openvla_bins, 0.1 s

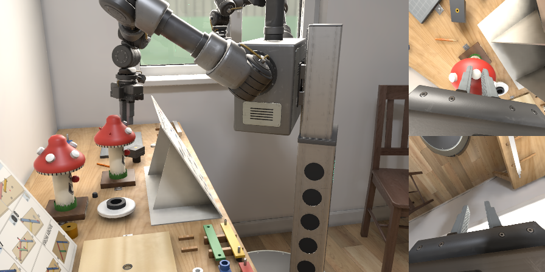R 72 -344 1793, 1 96 29, -100 -1 6, 33. L -256 -52 1247, -5 97 25, 78 19 -59, 20. Camera 518, -1 -95 -30

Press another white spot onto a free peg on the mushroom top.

128 128 128 128 128 128 77 128 128 128 128 128 128 78
